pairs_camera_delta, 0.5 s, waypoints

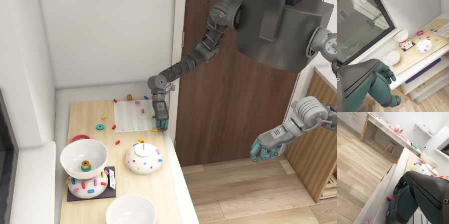R -26 75 1775, -4 79 61, 20 61 -77, 11, tips 17 29 106, 18 65 108, 6 44 75, -10 40 66. L 322 150 1219, -4 78 63, 98 -9 18, 40, tips 15 -19 125, 23 -74 125, 6 -74 125, -10 -40 66. Base. Camera 1183, 4 -78 -63

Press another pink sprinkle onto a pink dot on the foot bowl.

R: position x=+0 y=+9 z=+6 rotation rx=+0.0 ry=+0.5 rz=+0.4 grip=-1 thumb thumb_x=+0 thumb_y=+0 thumb_z=+1 index index_x=+0 index_y=+0 index_z=+0 middle middle_x=+0 middle_y=+0 middle_z=+0 ring ring_x=+0 ring_y=+0 ring_z=+0 | L: position x=+0 y=+0 z=+0 grip=-1 thumb thumb_x=+0 thumb_y=+0 thumb_z=-1 index index_x=+0 index_y=+0 index_z=+0 middle middle_x=+0 middle_y=+0 middle_z=+0 ring ring_x=+0 ring_y=+0 ring_z=-1 | base forward=+0 left=+0 turn_left=+0.0
